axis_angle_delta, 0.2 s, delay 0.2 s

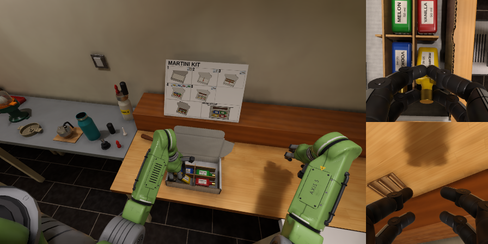R 522 -405 1060, 45 -22 -87, 48 87 3, 34, tips 18 -25 147, 18 25 146, -18 25 146, -18 -25 146. L 447 80 929, 0 -21 -98, -100 0 0, 0, tips 18 6 146, 18 -7 146, -18 -15 146, -18 15 146. Base. Camera 112 12 1631, 69 11 -72, 15 -99 0

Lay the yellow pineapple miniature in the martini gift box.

right position: 0.0 0.0 0.0; gripper: 3.4; thumb: 0.0 0.0 0.0; index: 0.0 0.0 0.0; middle: 0.0 0.0 0.0; ring: 0.0 0.0 0.0
left position: 0.0 0.3 -1.2; rotation: -1.00 0.01 0.00 12.6; thumb: 0.0 -0.2 -0.1; index: 0.0 0.4 -0.2; middle: 0.0 0.5 -0.1; ring: 0.0 -0.5 -0.1
base: 0.0 0.0 0.0
